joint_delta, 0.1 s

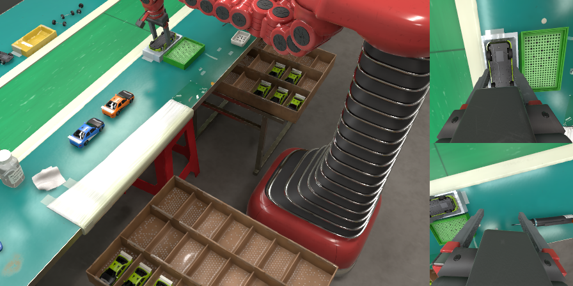R joints -59 26 37 11 12 -39 12, 673 -122 874, 16 -7 -98, -32 -95 2, 80. L joints -17 31 10 0 10 -32 -92, 726 86 791, 0 -20 -98, -100 0 0, 51. Torso joints 544. Camera -218 1321 1945, 32 -58 -75, -86 -52 3

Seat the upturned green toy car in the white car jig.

R500500499500499500501500 L508499495500502501507510
